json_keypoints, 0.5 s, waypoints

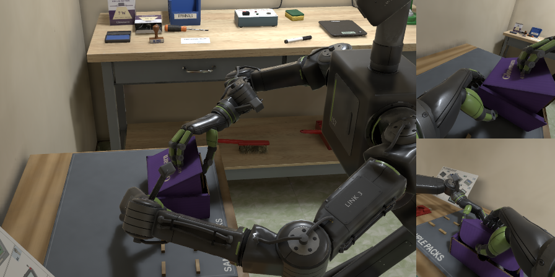R 460 22 116, 28 54 -80, 87 21 45, 52, tips 15 13 125, 21 80 125, 4 79 125, -12 80 121, -28 82 109. L 545 91 49, -46 -55 -69, -73 68 -5, 74, tips 15 -2 124, 21 -91 125, 4 -91 125, -12 -92 122, -28 -93 108. Base. Camera 514 1008 754, -8 -86 -50, -100 9 0
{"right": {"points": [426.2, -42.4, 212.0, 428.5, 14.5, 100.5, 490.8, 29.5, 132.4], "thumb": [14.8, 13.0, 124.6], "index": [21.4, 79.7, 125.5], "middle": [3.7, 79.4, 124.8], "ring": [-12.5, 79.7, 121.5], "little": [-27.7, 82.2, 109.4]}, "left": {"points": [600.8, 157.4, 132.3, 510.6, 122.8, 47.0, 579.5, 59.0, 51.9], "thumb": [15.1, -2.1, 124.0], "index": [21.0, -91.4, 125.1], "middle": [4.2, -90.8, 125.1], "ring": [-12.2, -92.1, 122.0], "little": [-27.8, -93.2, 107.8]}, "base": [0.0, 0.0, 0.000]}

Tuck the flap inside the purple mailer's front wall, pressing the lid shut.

{"right": {"points": [432.9, -41.9, 211.7, 436.4, 16.1, 102.9, 487.5, 27.9, 125.9], "thumb": [14.8, 20.0, 123.6], "index": [21.4, 79.4, 125.5], "middle": [3.6, 77.5, 125.6], "ring": [-12.7, 78.2, 121.5], "little": [-27.6, 82.3, 109.4]}, "left": {"points": [601.4, 157.8, 131.8, 511.7, 122.8, 46.6, 579.3, 59.9, 51.4], "thumb": [15.2, -2.2, 124.0], "index": [21.0, -89.7, 125.8], "middle": [4.2, -91.0, 125.1], "ring": [-12.1, -91.6, 122.0], "little": [-27.6, -93.3, 108.1]}}
